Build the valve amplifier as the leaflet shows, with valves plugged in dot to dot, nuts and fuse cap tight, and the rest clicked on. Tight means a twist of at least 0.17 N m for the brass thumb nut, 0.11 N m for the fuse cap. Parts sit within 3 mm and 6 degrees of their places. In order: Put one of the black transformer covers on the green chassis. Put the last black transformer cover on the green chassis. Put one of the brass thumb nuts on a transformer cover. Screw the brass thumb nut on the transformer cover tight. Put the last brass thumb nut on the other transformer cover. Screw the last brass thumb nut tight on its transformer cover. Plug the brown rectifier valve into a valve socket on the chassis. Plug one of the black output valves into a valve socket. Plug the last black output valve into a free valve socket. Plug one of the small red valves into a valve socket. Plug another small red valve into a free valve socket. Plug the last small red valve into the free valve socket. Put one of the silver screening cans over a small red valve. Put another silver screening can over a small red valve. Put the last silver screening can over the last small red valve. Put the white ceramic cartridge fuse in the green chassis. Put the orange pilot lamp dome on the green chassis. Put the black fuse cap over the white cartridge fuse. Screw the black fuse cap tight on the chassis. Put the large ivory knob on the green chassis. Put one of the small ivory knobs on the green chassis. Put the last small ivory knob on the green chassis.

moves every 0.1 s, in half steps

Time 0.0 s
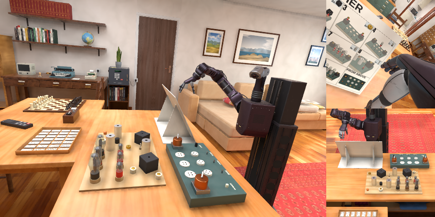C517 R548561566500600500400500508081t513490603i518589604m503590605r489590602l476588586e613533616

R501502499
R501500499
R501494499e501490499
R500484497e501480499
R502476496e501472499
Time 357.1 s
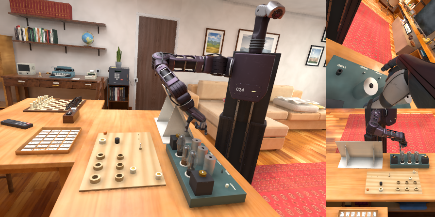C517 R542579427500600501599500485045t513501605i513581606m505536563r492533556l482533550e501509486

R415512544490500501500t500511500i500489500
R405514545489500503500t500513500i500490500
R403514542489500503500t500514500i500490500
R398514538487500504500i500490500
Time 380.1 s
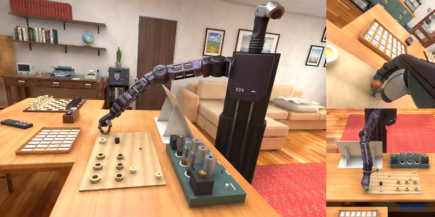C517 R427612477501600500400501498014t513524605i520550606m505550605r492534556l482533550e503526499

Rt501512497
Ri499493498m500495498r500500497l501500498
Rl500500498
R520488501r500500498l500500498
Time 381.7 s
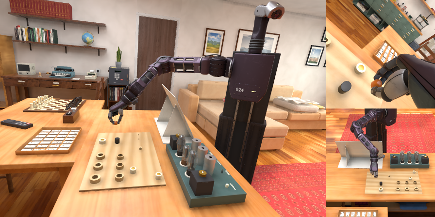C517 R447590462498600500403498475011t513526604i520550605m505550605r492535548l482535543e506513519

R598488435500476497500
R597486436500478497500
R598486435501478499500
R597486433501480499500
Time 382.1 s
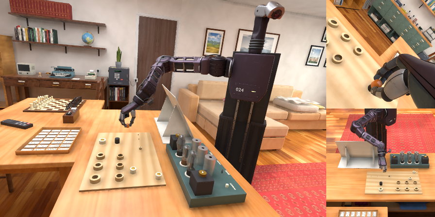C517 R463587450499600500407499463011t513526604i520550605m505550605r491536547l482535543e506513519

R597486433499482499500e484502457
R595486435499482499500e482498451
R595486435500482500500
R595484435501484499500
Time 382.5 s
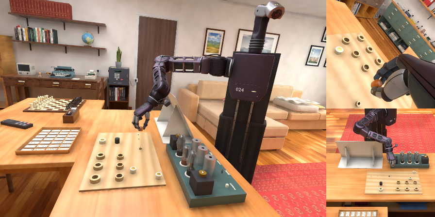C517 R484583435498600499414498449011t513526604i520550605m505550605r491536547l482535543e504513511

R598484435501486499500
R595484435501486499500
R595486435500488500500t500512497
R595486435499488499500e494498418
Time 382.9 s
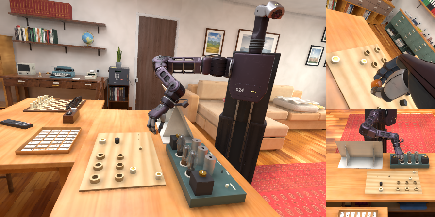C517 R502580422499600500419499442011t513526605i520550605m505550605r491536547l482535543e501514497

R595486435500490500500e498496411
R597484433501490499500e504486402
R598484435501492499500e513474394
R595484435500492500500
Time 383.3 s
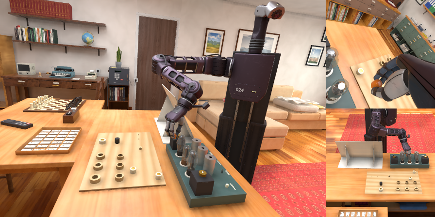C517 R521576408500600500423500436012t512526605i520550605m505550605r491536547l482535543e502511475

R595484435500492500500
R597484436
R592484438500496500500e567400382
R587482440e584382385
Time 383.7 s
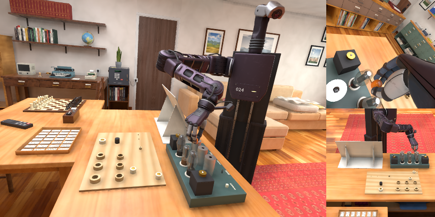C517 R539573395500600500426500433011t512526605i520550605m505550605r491536547l482535543e512503452

R594480433500498500500e588414403
R598486435t502512496e583458422
R594496436e580482433
R582522444e565514444
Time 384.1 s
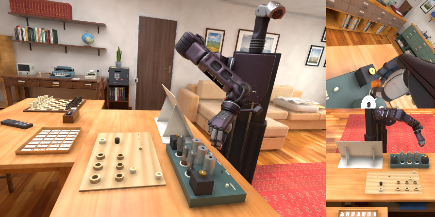C517 R557571382499600500426499433011t512526604i520550605m505550605r491536547l482535543e532490432

R563560459e545552455
R537586476499502499500
R519594491
R506580500500502500500
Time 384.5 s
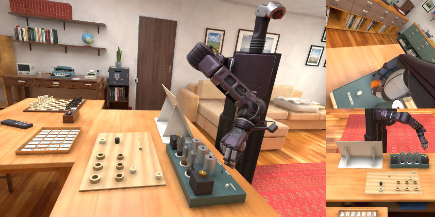C517 R566585376500600500425500434011t512526604i520550605m505550605r491536547l482535543e541501423

R503562503500502500500
R503544503
R503532503
R504518502
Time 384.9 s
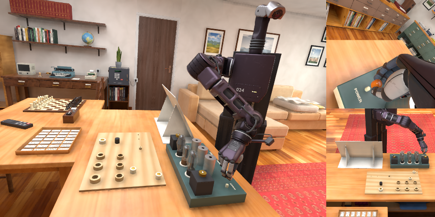C517 R566594376500600500425500434011t512526604i520550605m505550605r491536547l482535543e542510422

hold
R503502500
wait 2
R503502503
hold
R503506503
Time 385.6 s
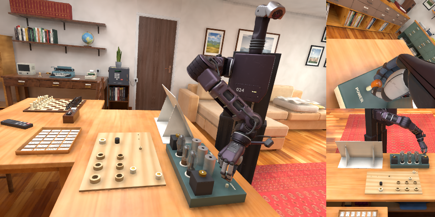C517 R566596376500600500425500434011t512526604i520550605m505550605r491536547l482535543e542510422

R501512501
R500518503
R501520501
R503518503
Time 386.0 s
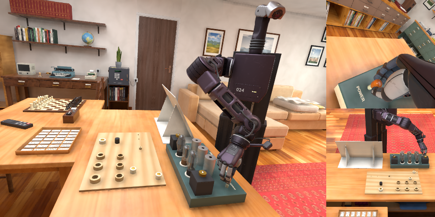C517 R566598376500600500425500434011t512526604i520550605m505550605r491536547l482535543e542513422

R504514502
R504514502
R503514500
hold
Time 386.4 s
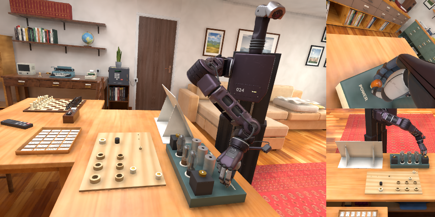C517 R566601376500600500425500434011t512526604i520550605m505550605r491536547l482535543e543515422

hold
R503502503
hold
hold
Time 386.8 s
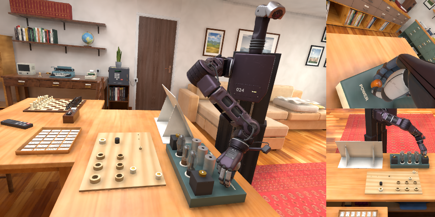C517 R566601376500600500425500434011t512526604i520550605m505550605r491536547l482535543e543515422

hold
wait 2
R501502501
hold
hold
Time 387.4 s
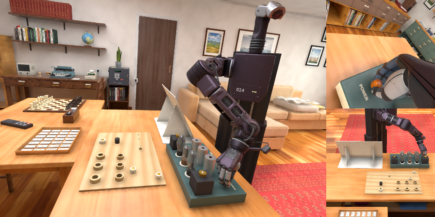C517 R566602376500600500425500434011t512526604i520550605m505550605r491536547l482535543e543515422

R503508503
R503514503
R503516503
R501514501e488520508
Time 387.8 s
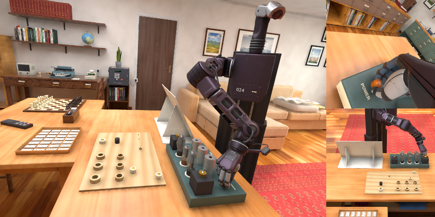C517 R566603376500600500425500434011t513526604i520550605m505550605r491536547l482535543e543517422

Rt501512496m500497499
R503510503
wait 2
R503504503
R503500503
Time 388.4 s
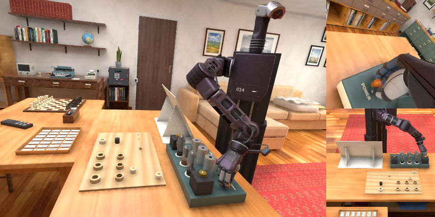C517 R566603376500600500425500434011t513526604i520550605m505550605r491536547l482535543e542518423

R501500501
hold
R503500503
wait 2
R501502501t500506499i499496499m500498500
R501504501t499500500i500499500m500499500
Rt500498500i500502500m500502500
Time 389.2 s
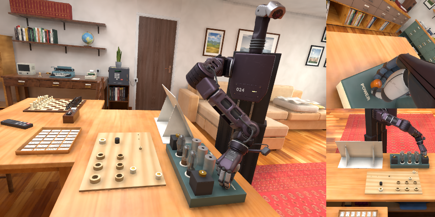C517 R566603376500600500425500434013t513525604i520551606m505550605r491536547l482535543e542518423

R503504503t500496500i500504500m500505500
Rt500491500i500511500m500512500r500500501l500500501
Ri500511500m500510500r500497503l500499503
Rt500496500i500510499r500498505
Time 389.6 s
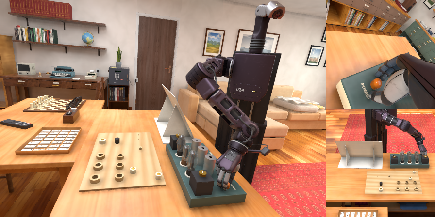C517 R566604376500600500425500434030t512517604i520560606m505560605r491535548l482534544e542518423

Ri500506499r500499503l501499504
Ri500501500r500500502l500500503
R504486502i500498500r500500502
R503462500l500500501
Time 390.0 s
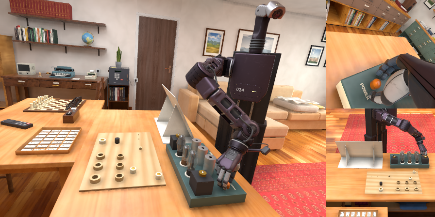C517 R566602376500600500425500434033t512517604i520563605m505562605r491534553l481534548e542518423

R503430500t500497500i500501500m500503500r500500502l501500501
R503406500500502500500
R496392504r500500502e470414520
R484390509l500499501
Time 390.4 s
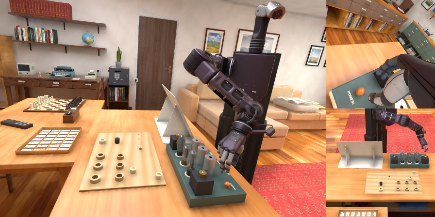C517 R565583376500600499424500435038t512514604i520565605m505565605r491534555l482534549e538505425

R458410520501502501500e453416544
R427448533e439438558
R404482544e426462570
R397504551500502500500e413496582
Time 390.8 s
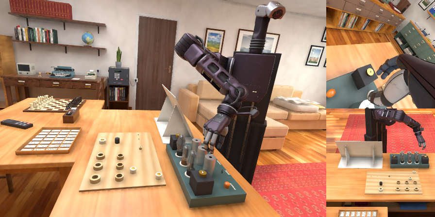C517 R549573383500600500424500435038t512514604i520565605m505565605r491534555l482533550e529491434

R398514552
R398516552
R399516554501502501500
R402516557e429544608
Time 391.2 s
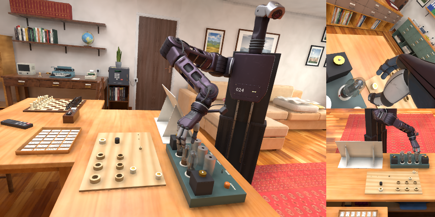C517 R528576393500600500423500436038t512514604i520565605m505565605r491534555l482533550e514493451

R405516560500502500500e431558623
R401516564500504500500e443562629
R402516565e460554623
R403516567e474544615
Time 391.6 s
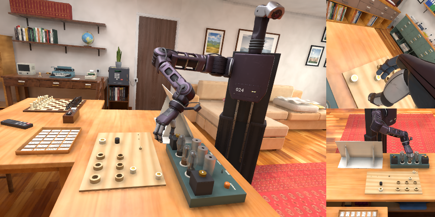C517 R510579404501600500422500438038t512514604i520565605m505565605r491534555l482533550e503504474

R405514568500502503500
R407514571
R410514571
R412516572500502500500
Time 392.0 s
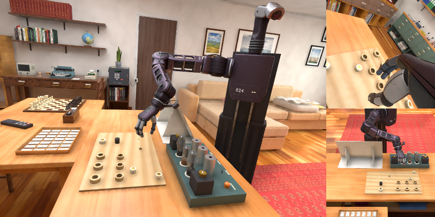C517 R488582420500600500421500438038t512514604i520565605m505565605r491534555l482533550e501508495

R412516575
R414516578500502500500
R417514581500502500500
R420514581
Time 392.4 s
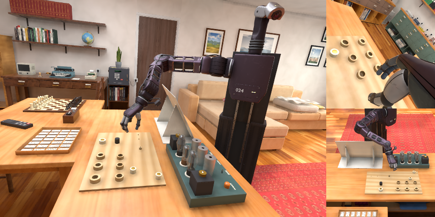C517 R472584433500600500421500439038t512514604i520565605m505565605r491534555l482533550e503511510

R421516583500502500500
R424520583
R436530575500504500500
R452550559
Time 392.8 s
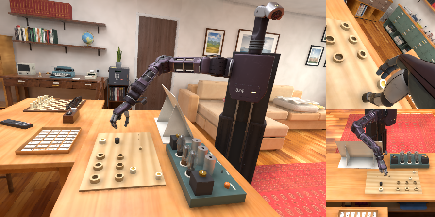C517 R455589449501600500420500440038t512514604i520565605m505565605r491534555l482533550e505513517

R472558540
R491556522
R504544510
R511534503
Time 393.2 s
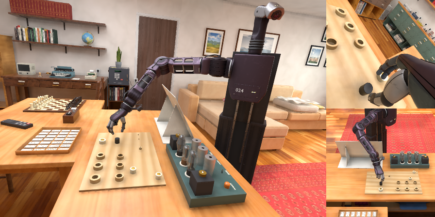C517 R450600455500600500420500441038t512514604i520565605m505565605r491534555l482533550e504515513

R513522502
R514512500
hold
hold
hold
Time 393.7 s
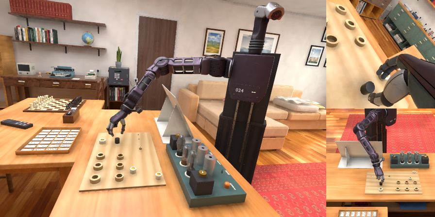C517 R449602455500600500419500441038t512514604i520565605m505565605r491534555l482533550e504515512

R517506500501488499500e498512480
R520508501501476499500
R520508501500468500500
R514504498499468501500
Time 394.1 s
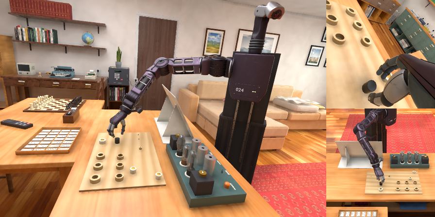C517 R450603455501600500428501430038t512514604i520565605m505565605r491534555l482533550e504516511

R513502496497470503500
R516502496500470503500
R514502498500470503500
R513504499501470501500
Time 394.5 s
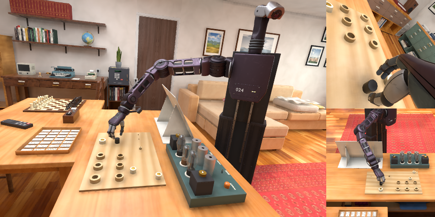C517 R449605455500600500442500418038t512514604i520565605m505565605r491534555l482533550e504519511

R513510499501480501500
R510516499t500505500i500496500m500495500
R509516497
R507514499t500505500i500496500m500495500
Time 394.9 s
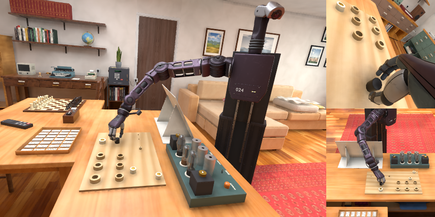C517 R450608455500600500452500412034t512516604i520563605m505562605r491534555l482533550e504523509

Rt500504500i500496500m500495500
Rt500504500i500496500m500495500
Rt500504500i500496500m500495500
Rt500504500i500496500m500495500
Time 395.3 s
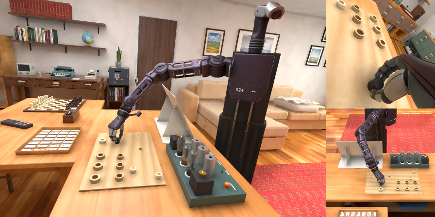C517 R450610455500600500452500412022t512522605i520557605m505555605r491534555l482533550e504524509

Rt500504500i500496500m500495500
Rt500499500i500496500m501500500
R508496500500500500500t500502499i499500500m500499499
Rt501509497i499498499m500496498r500500499
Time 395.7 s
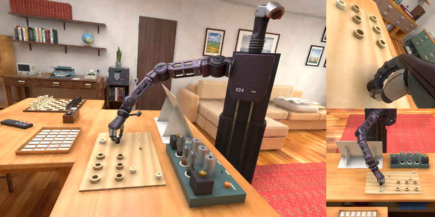C517 R450609455500600500452500412020t512521605i520554605m506554606r491534555l482533550e504524509

Rt501515496i499496499m499493498r500500498l501500498
Rt501516496i499493498m499492497r500500497
hold
Rt501514496m500492497r500500498l501500498
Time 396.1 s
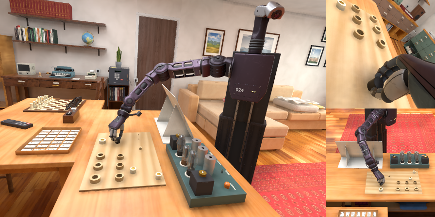C517 R450610455500600499452500412017t513525604i520555605m505553605r491533553l482533548e504524509

Rr500500498
R507494496r500500498l500500498
hold
Rr500500498l500500498
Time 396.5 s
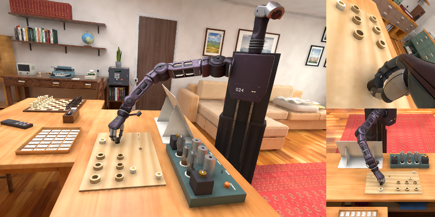C517 R450609454500600499452499412017t513524604i519555605m505553605r492533550l482533545e504524509

hold
hold
R508488500r500501499l500501499
R508478500
R507470499
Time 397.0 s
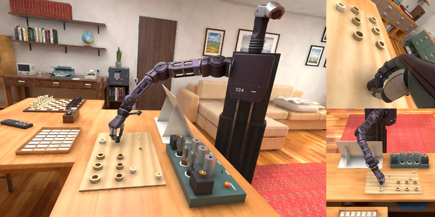C517 R450607454500600499452499412017t513524604i519555605m505553605r492534549l482534544e504523510

R510466499
R523458498500496500500t500513496r500501499l500501499
R538452497500492500500
R551454496500480500500
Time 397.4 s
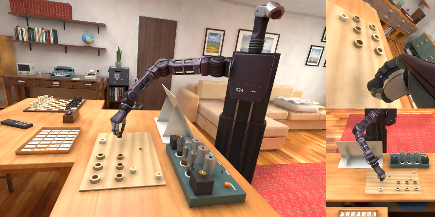C517 R454600454500600499455499411017t512524604i519555605m505553605r492535548l482535543e505518514

R558462495501468501500
R562470493501462501500r500501499
R564478495500460500500
R562482496501460499500
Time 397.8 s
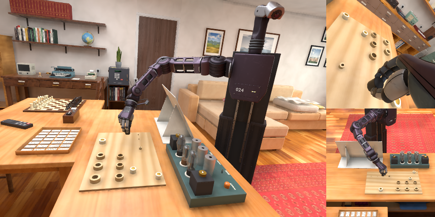C517 R465595453499600499480499402017t512524604i519555605m505553605r492536547l482535543e507514520

R561484495501460499500
R558486495500460500500
R558488495500460500500
R557488496500460500500
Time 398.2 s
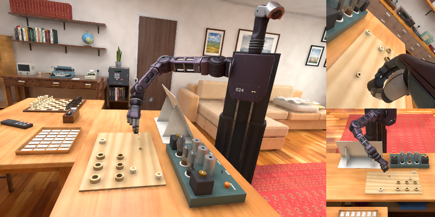C517 R475592452499600499508499400017t512524604i519555605m505553605r492536547l482535543e507513522

R555488497501460499500
R555488497501460499500
R554488496500460500500
R552488497500460500500
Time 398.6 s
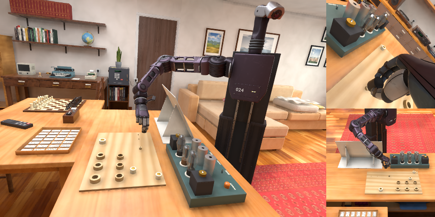C517 R485590451499600499535499406017t512524604i519555605m505553605r492536547l482535543e508512523

R552488497500460500500
R551488496501460499500
R551490496501460499500
R548490496500460500500
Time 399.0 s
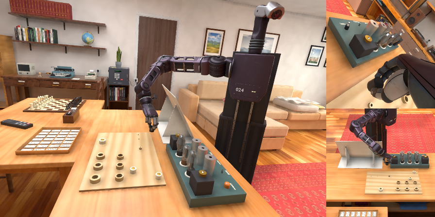C517 R495587451500600499560499420017t512524604i519555605m505553605r492536547l482535543e507512522

R547490497500460500500
R547490497500460500500
R550490497501460499500
R547490497501460499500
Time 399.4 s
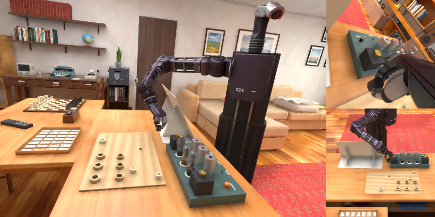C517 R503585450501600499580499440017t512524604i519555605m505553605r492536547l482535543e506513520

R547490497500460500500
R545490498500462500500
R547490497500460500500
R545492498500460500500
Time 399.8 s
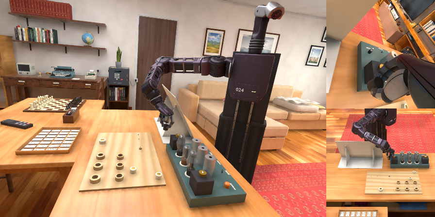C517 R511583449501600499592499461017t512524604i519555605m505553605r492536547l482535543e505514516

R544492497500460500500
R544492497501460501500
R544490497501460501500e488504461
R544492497500460500500e490504460
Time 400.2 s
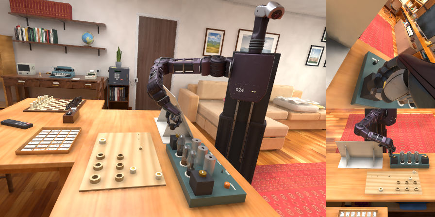C517 R520581448501600499600499491017t512524604i519555605m505553605r492536547l482535543e504516511

R541490497500460500500
R542492498501460499500
R542492498501460499500
R541492497500460500500
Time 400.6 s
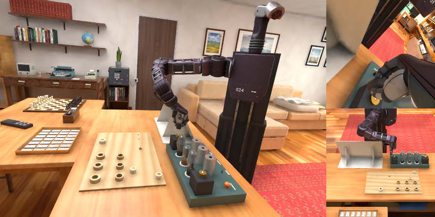C517 R527579448501600500599499516017t512524604i519555605m505553605r492536547l482535543e502517505

R541492497500460500500e493496455
R540492498501462501500e492478450
R540492498501460501500e493474446
R540492498500460500500e496474443
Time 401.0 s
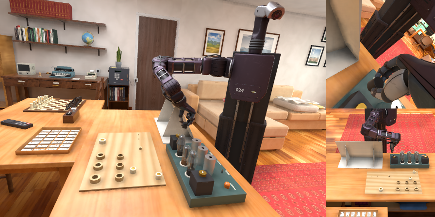C517 R535577447501600500589499546017t512524604i519555605m505553605r492536547l482535543e501514496

R542494498500460500500e497474445
R541496497500462500500e499474443
R541498497500460500500
R540500498500460500500
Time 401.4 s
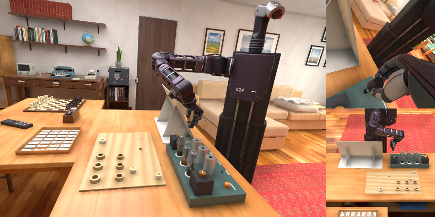C517 R542577446501600500573499569017t512524604i519555605m505553605r492536547l482535543e501509484

R540504498500460500500
R537510498500460500500
R531518498500460500500
R526526498500460500500
